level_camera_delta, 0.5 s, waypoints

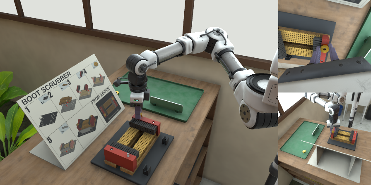R -14 623 782, 0 100 0, 10 0 99, 27. Base. Camera 729, -1 55 83, 100 2 0

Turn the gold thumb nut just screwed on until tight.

R501499500501620500473 B499500500
